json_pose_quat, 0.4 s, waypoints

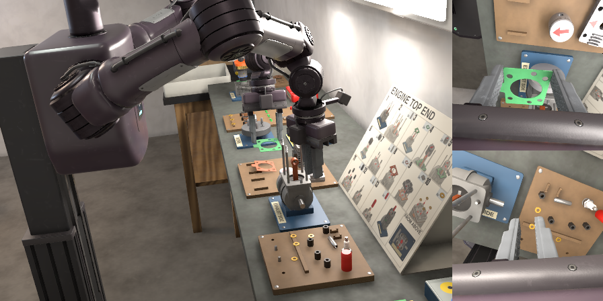R 498 -103 150, 3 1 -100, 44 -90 0, 17. L 432 148 144, -4 -25 -97, 100 2 -4, 57. Base. Camera 278 -1108 630, 3 93 -38, 99 -8 -11
{"right": {"position": [0.498, -0.103, 0.150], "rotation": [0.003, -0.975, -0.223, -0.016], "gripper": 0.017}, "left": {"position": [0.432, 0.148, 0.144], "rotation": [0.075, 0.692, 0.711, -0.103], "gripper": 0.057}, "base": [0.000, 0.000, 0.000]}

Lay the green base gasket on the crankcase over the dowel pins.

{"right": {"position": [0.505, -0.139, 0.114], "rotation": [0.005, -0.988, 0.153, 0.034]}, "left": {"position": [0.455, 0.087, 0.213], "rotation": [0.096, 0.695, 0.705, -0.103], "gripper": 0.054}}
